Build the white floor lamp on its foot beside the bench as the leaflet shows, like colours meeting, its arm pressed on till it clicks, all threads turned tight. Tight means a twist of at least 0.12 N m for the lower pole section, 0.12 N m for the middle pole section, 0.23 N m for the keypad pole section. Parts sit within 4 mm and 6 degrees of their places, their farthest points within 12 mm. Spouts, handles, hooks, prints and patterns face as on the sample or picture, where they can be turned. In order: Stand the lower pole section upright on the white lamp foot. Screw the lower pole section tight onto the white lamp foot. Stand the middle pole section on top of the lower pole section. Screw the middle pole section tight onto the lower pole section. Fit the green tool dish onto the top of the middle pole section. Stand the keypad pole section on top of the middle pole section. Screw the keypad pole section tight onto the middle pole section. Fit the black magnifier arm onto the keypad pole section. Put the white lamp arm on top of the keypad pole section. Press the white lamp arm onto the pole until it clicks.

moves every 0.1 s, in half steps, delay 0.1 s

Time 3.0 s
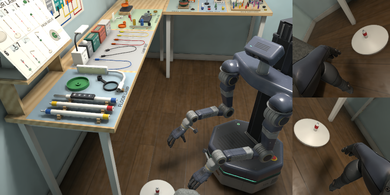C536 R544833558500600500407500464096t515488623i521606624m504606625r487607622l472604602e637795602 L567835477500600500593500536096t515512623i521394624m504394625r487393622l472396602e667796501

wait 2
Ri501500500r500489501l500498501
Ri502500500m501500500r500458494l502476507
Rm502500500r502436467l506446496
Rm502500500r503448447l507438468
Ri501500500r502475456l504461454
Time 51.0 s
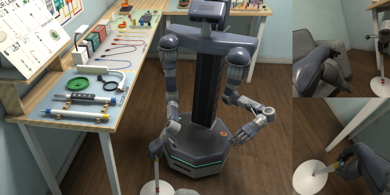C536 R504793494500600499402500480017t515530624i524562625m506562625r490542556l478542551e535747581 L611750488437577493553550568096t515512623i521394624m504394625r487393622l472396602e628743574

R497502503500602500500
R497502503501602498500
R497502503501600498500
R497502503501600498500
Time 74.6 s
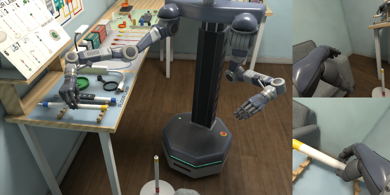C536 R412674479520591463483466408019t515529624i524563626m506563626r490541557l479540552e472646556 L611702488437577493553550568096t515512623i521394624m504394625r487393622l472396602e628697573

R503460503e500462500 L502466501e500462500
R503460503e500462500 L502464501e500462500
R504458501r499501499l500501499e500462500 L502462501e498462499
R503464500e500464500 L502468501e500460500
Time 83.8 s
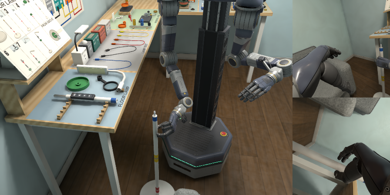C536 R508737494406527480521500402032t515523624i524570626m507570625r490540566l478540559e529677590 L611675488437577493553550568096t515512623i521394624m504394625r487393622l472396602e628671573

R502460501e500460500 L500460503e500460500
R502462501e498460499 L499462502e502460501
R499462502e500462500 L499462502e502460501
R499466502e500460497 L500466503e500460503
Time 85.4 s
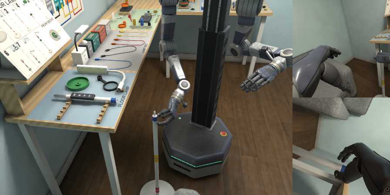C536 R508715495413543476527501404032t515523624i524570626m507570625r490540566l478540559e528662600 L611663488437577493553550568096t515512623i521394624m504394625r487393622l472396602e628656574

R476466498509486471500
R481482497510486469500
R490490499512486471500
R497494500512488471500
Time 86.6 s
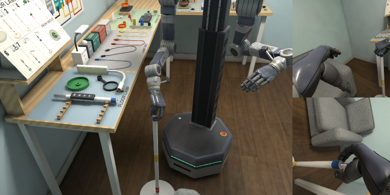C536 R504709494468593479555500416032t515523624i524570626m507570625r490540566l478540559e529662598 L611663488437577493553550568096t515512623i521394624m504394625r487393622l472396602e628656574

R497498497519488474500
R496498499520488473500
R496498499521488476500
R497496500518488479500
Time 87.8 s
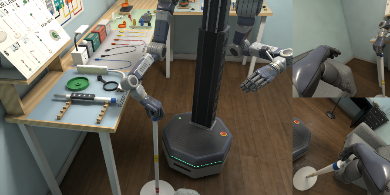C536 R504709494500600500597500478032t515523624i524570626m507570625r490540566l478540559e510650563 L611663488437577493553550568096t515512623i521394624m504394625r487393622l472396602e628656574

R500498503
Rt500503500i500496500m500497500
Rt500504500i500494500m500495500
R502502501t500504500m500495500
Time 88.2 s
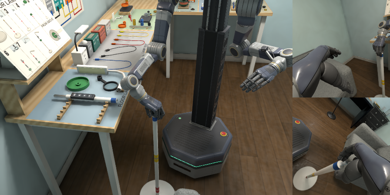C536 R504709494500600500598500478029t515524624i524568626m507569625r490540566l478540559e510649563 L611663488437577493553550568096t515512623i521394624m504394625r487393622l472396602e628656574

R502504504t500504500i500494500m500495500
Rt500503500i500494500m500495500
R500502503t500503500i500494500m500495500
R500502503i500498499m500499499
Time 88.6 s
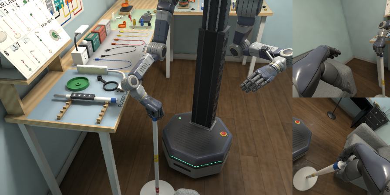C536 R504709494500600500597500478020t515528624i524562626m507563626r490540566l478540559e510650563 L611663488437577493553550568096t515512623i521394624m504394625r487393622l472396602e628656574

Rt501512497i499495498m499496498r500500498l501500499
R499502504500502500500t502520494i498492496m499493496r500500497l501500497
R500502503500524500500t502520493i498490496m499491496
R499500502500550500500t502520493i498488496m500489496r500500497
R500500503500574500500r500500497l500500498
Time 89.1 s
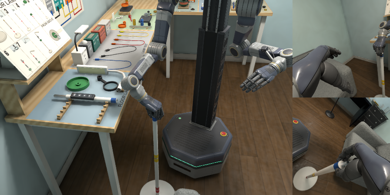C536 R504710494500600500596500470017t515530624i524562625m506563625r490540563l479540557e511651565 L611663488437577493553550568096t515512623i521394624m504394625r487393622l472396602e628656574

R500500503499592502500t502519494l500500498
R500502503499600502500m500490496r500500497l500500498
R500502503500602500500l500501498
R500502503500598500500r500501497l500501498
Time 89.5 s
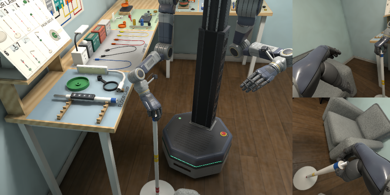C536 R504710494500600500558500419017t515530624i524561625m506562625r490540560l479540554e522659581 L611663488437577493553550568096t515512623i521394624m504394625r487393622l472396602e628656574

R499502502500594500500e540510555
R500502503500588500500r500501498l500501498
R500500503499584502500e528502526
R499500502499582502500e530500507
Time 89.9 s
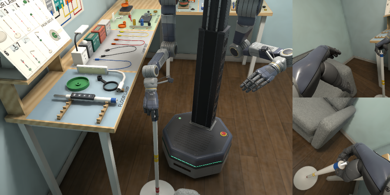C536 R504710494500600501490501400017t515530624i524561625m506562625r490541558l478541552e530662593 L611663488437577493553550568096t515512623i521394624m504394625r487393622l472396602e628656574

R500502503500584500500r499501499
R500502503500588500500e525496474
R500502503500594500500
R500502503500598500500r500502499
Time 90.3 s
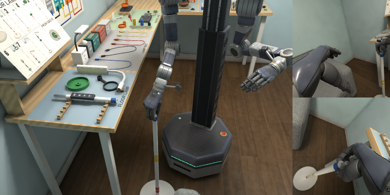C536 R504710494500600500432500426017t515530624i524561625m507562625r490542556l478542551e535662591 L611663488437577493553550568096t515512623i521394624m504394625r487393622l472396602e628656574

R500502503502600501500
R500502503503602500500
R497502503501602498500
R497502503501602498500
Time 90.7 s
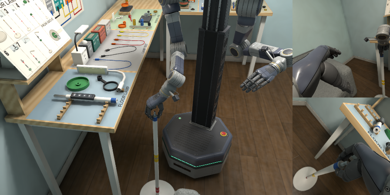C536 R504710494500600500400500493017t515530624i524561625m507562625r490543556l478542551e544656574 L611663488437577493553550568096t515512623i521394624m504394625r487393622l472396602e628656574

R499502504501602498500
R499502504501598498500e481420390
R499500504501586498500
R500500503501568498500
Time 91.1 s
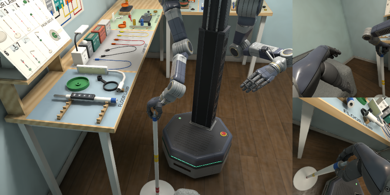C536 R504710494500600500423500564017t515530624i524561625m507562625r490543556l478542551e544642551 L611663488437577493553550568096t515512623i521394624m504394625r487393622l472396602e628656574

R497500503500540500500
R499500504500514500500
hold
hold
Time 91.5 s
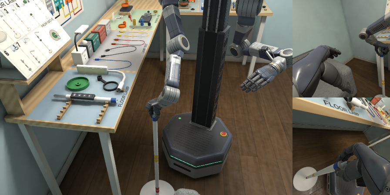C536 R504710494499600500448500586017t515530624i524561625m507562625r490543556l478542551e537633542 L611663488437577493553550568096t515512623i521394624m504394625r487393622l472396602e628655574

Rt502517495i498491497m499493497
R497498503500496497500t501506498i499497499m500497499
R497498503500474497500t500499500i500501500m500501500
R500498503500448500500t500498500i500502500m501502500
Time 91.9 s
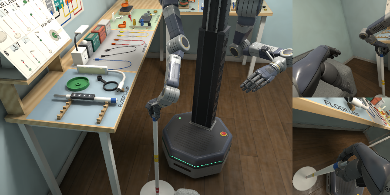C536 R504710494500600500445500584018t516529624i524562625m506562625r490543556l478542551e537633542 L611663488437577493553550568096t515512623i521394624m504394625r487393622l472396602e628655574

R500498503499424502500t499497500i500503500m500504500
R499498502500406500500t499497500i500503500m500504500
R499498502500400500500e522568605
R499498502498400499500t499500500i500503500m500502500r500498502l500499502
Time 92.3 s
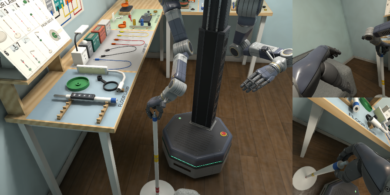C536 R504710494500600501407500536025t516525624i524565625m506566625r490543556l478542551e546647558 L612663488437577493553550568096t515512623i521394624m504394625r487393622l472396602e628655574

R499498502498400499500r500499504l501497503
R499498502499400502500r500498507l501498505
R499498502499400502500i500501500m500501500l500499503
R499498502500402500500r500500504l500500502
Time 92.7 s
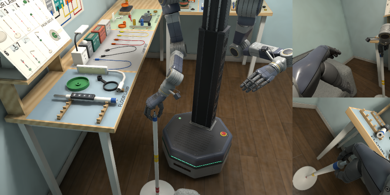C536 R504710494500600500408500461027t515526624i524568625m506568625r490541561l479539555e542658581 L611663488437577493553550568096t515512623i521394624m504394625r487393622l472396602e628656574

R499498502500406500500r500500502l500500502
R499498502498410499500r500500502e465508538
R499498502498416499500
R497500503498420499500r500500502l501500502e475500502
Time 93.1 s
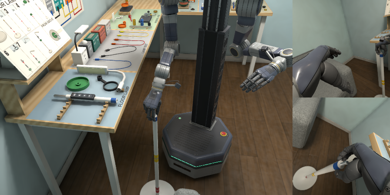C536 R504709494500600501456500410028t515526624i524568625m507568625r490541564l478539557e534662593 L611663488437577493553550568096t515512623i521394624m504394625r487393622l472396602e628656574

R499498502500418500500r500499501e469498487
R497500503500414500500r500499501e465498470
R499500502501410498500l500500501
R499498502501404498500
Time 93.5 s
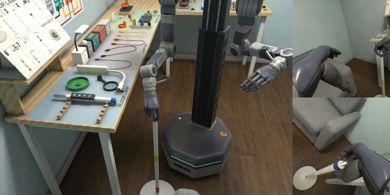C536 R504709494499600500518501402028t515526624i524568625m506568625r490540566l479539559e528662591 L611663488437577493553550568096t515512623i521394624m504394625r487393622l472396602e628656574

R500496500498400499500
R499498502498400499500
R499498502500402500500
R499496502500416500500
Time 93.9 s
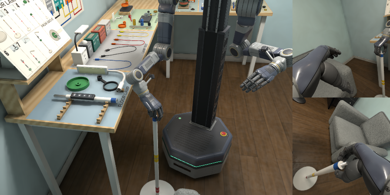C536 R504709494500600500581500441028t515526624i524568625m506568625r490540566l479539560e518657575 L611663488437577493553550568096t515512623i521394624m504394625r487393622l472396602e628656574

R497496503500434500500
R499498504500464500500
R500498503500488500500
hold
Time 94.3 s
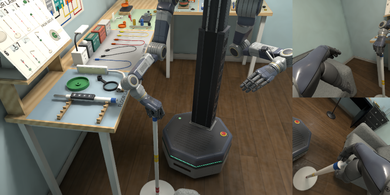C536 R504709494500600500597500478028t515526624i524568625m506568625r490540566l479539560e511650564 L611663488437577493553550568096t515512623i521394624m504394625r487393622l472396602e628656574

hold
R500502500t500503500i500495500m500497500
Rt500504500m500496500
R502502501i500494500
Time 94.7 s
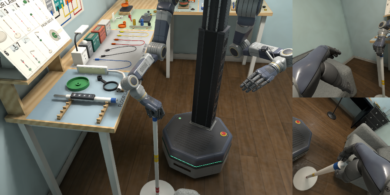C536 R504709494500600500598500478024t515527624i524566626m506567625r490540566l479539560e510650563 L611663488437577493553550568096t515512623i521394624m504394625r487393622l472396602e628656574

R500502503t500503501i500494500m500496501
R500502503t500499500i500499499m500496500
R500504503500506500500t500501500i499498500m499500500
R500504503500528500500t501509497i499495498m500497498r500500499l500500499
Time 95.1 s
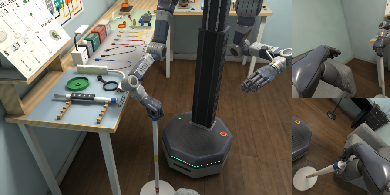C536 R504709494500600500597500478020t515528625i524562625m507563626r490540566l479539560e510650563 L611663488437577493553550568096t515512623i521394624m504394625r487393622l472396602e628656574

R499502502500552500500t502518495i498491498m500494497r500500497l501500497
R500500503500576500500t503522493i498489496m500491496
R500500503500592500500r500500497
R500500503499600502500i498488496m499490496r500500497l501500497
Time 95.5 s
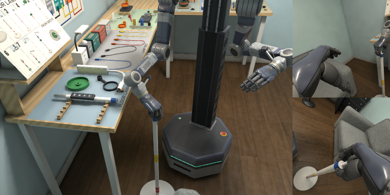C536 R504710494500600501577500436017t515530624i524561625m506564625r490540563l479539557e516656572 L611663488437577493553550568096t515512623i521394624m504394625r487393622l472396602e628656574

R499500502499600502500
R499500502500596500500r500500497
R500500500500592500500t502520493r500500497l500500498
R502500501500588500500e532504537
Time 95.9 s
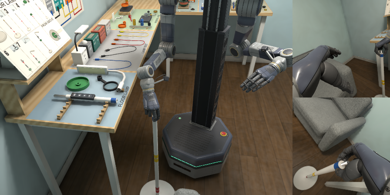C536 R504710494500600501513501401017t515531624i524561625m506563625r490540560l479539554e526661589 L612663488437577493553550568096t515512623i521394624m504394625r487393622l472396602e628656574

R500498503498584499500e533500520
R499500502500582500500r500501498l500501499
R499500502502584501500e529498488
R499500504500588500500
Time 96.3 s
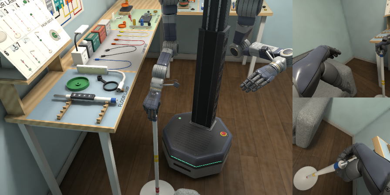C536 R504710494500600500451500413017t515530624i524561625m506563625r490540558l479540552e532662594 L611663488437577493553550568096t515512623i521394624m504394625r487393622l472396602e628655574

R500500503500594500500r499501499l500501499
R497500503502600501500e542482431
R497500503502600501500
R499500504502600501500t501517495i498490497m500492497r500502499l500501499
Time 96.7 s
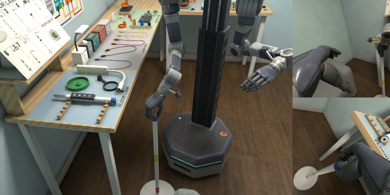C536 R504710494501600500406501467017t515531624i524561625m506563625r490541557l478541551e540660584 L611663488437577493553550568096t515512623i521394624m504394625r487393622l472396602e628656574

R499500504500600500500t501519494i498489497
R497500503500600500500t501517495i498490497e522436390
R499500504500600500500t501519494i498489496
R502500504500598500500
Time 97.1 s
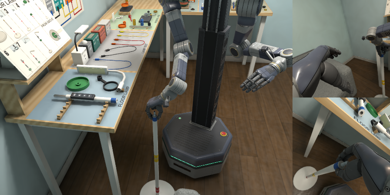C536 R504710494500600500409500542017t515530624i524561626m506563625r490543556l478542551e547649562 L611663488437577493553550568096t515512623i521394624m504394625r487393622l472396602e628656574

R499500504500584500500t502521493m500491497
R499498504500564500500
R502498504501536498500t502518494i498491497m500493497
R502498504501512498500t502515496i498493498m500494498
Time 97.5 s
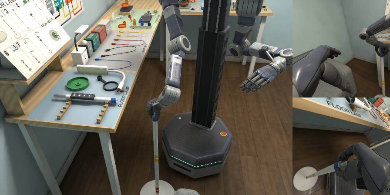C536 R504710494500600500447500585017t514530624i525560625m506563625r490543556l478542551e539635543 L611663488437577493553550568096t515512623i521394624m504394625r487393622l472396602e628655574

R500498503500502500500
Rt502517495i498491497m500493497
Rt502519494i498490497m499492497
Rt501512497i498494498m500495498
Rt500504499i499498499m500498499
R500498506500496500500t500499500i500501500m500501500
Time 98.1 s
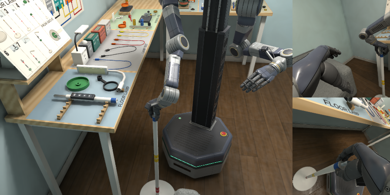C536 R504710494500600500449500586017t515530624i524561626m506563625r490543556l478542551e536632541 L611663488437577493553550568096t515512623i521394624m504394625r487393622l472396602e628655574

R500498506500474500500t500498500i500502500m500502500
R500498503498446499500t500497500i500503500m500504500
R500498503498422499500t500496500i500504500m500505500
R500498503500406500500m500503500e542570596
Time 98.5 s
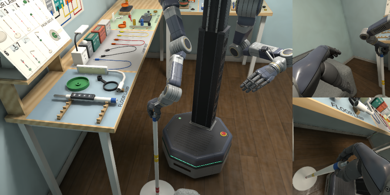C536 R504710494500600500432500573023t515527625i524563626m506565625r490543556l478542551e542638547 L611663488437577493553550568096t515512623i521394624m504394625r487393622l472396602e628656574

R500498503499400502500t500499500i500504500r500499502l500499501
R499498502499400502500t500501500r500498506l501498505
R497498500500400500500r500499505l500499504
R499498502500400500500r500499503l501498504
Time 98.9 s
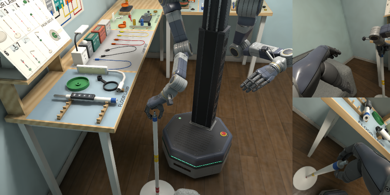C536 R504710494500600500400500508029t515524625i524568626m506568625r490542558l478541552e547653570 L612663488437577493553550568096t515512623i521394624m504394625r487393622l472396602e628656574

R499498502500400500500r500500502l501499505
R500498503498402499500r500500502l501499504
R499498502498406499500r500500502
R499496502500410500500r500500502l500500501e466506537
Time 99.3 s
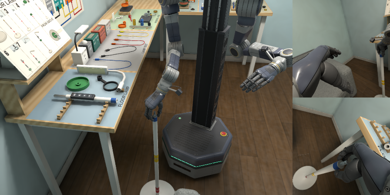C536 R504710494500600501423501437028t515525625i524568626m506568625r490541562l479539558e538661589 L611663488437577493553550568096t515512623i521394624m504394625r487393622l472396602e628656574

R499498502500416500500r500500502l500500501
R499500502498420499500r500500502e473502504
R499500502498418499500e469500487
R497500503500414500500r500499501e466498472
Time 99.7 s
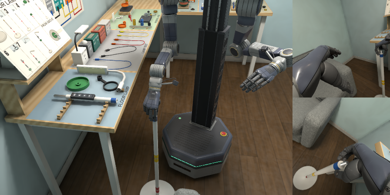C536 R505709494500600500478500403028t515525625i524568626m506568625r490541565l479539560e532662594 L611663488437577493553550568096t515512623i521394624m504394625r487393622l472396602e628656574

R499498502500410500500
R496498502501406498500
R499498502500400497500
R499498502498398499500
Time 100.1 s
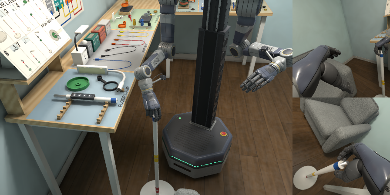C536 R504710494500600501544501410028t515525625i524568626m506568625r490540566l479539560e524660584 L611663488437577493553550568096t515512623i521394624m504394625r487393622l472396602e628656574

R499498502500402500500
R499496502500416500500
R499496502500434500500
R500498503500464500500
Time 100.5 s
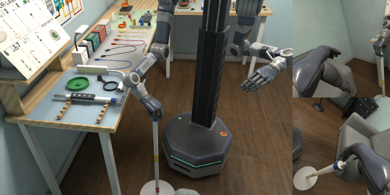C536 R504709494500600500593500462028t515525625i524568626m506568625r490540566l479539560e513653567 L611663488437577493553550568096t515512623i521394624m504394625r487393622l472396602e628656574

hold
R500498503
R500498503500500500500
Rt500505500i500495500m500496500
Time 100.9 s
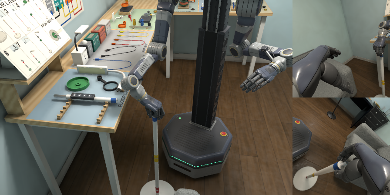C536 R504709494500600500597500478028t515525625i524568626m506568625r490540566l479539560e511650563 L611663488437577493553550568096t515512623i521394624m504394625r487393622l472396602e628656574

R500500500t500506500i500494500m500495500
R500502500i500494500m500495500
Rt500502500i499494500m500498500
R500502503t500502499i499498499
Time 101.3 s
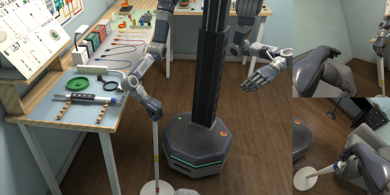C536 R504709494500600500598500478020t515529625i524563626m506565626r490540566l479539560e511650563 L611663488437577493553550568096t515512623i521394624m504394625r487393622l472396602e628656574

R500504503t500510497i499495498m500496498r500500499l500500499
R500504503500504500500t501519494i499492497m499492497r500500497l501500497
R499504502500526500500t502523493i498490497m499490496
R500502503500554500500i498490497r500500497
